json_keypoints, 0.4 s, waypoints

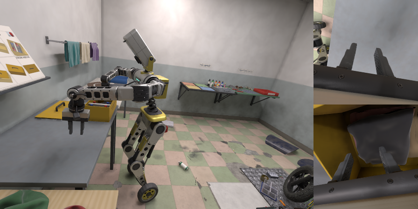R 301 -313 904, -8 -19 -98, 34 92 -21, 56. L 532 315 962, 6 -3 -100, 97 -22 7, 39. Base. Camera 492 1041 1400, -45 -82 -35, -89 44 13
{"right": {"points": [310.2, -289.9, 1021.1, 287.9, -348.1, 911.7, 314.1, -278.1, 895.8]}, "left": {"points": [523.9, 318.5, 1081.9, 560.2, 308.7, 964.2, 502.8, 321.5, 960.2]}, "base": [0.0, 0.0, 0.000]}

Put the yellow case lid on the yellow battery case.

{"right": {"points": [335.8, -293.6, 1136.9, 325.5, -330.9, 1017.0, 344.5, -256.8, 1016.7]}, "base": [0.1, 0.0, 0.000]}
